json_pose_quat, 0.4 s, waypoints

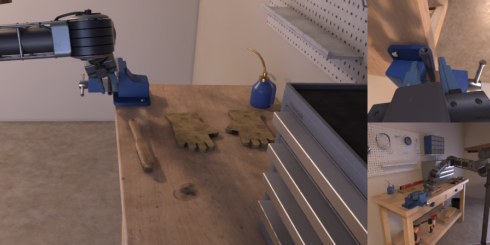R 838 -91 956, 42 0 -91, -67 68 -31, 36. Camera -250 -1123 1571, 75 50 -44, 58 -81 8
{"arm": {"position": [0.838, -0.091, 0.956], "rotation": [0.197, -0.391, 0.895, -0.086], "gripper": 0.036}}

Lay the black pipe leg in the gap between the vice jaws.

{"arm": {"position": [0.817, -0.096, 0.994], "rotation": [0.195, -0.392, 0.895, -0.086], "gripper": 0.076}}
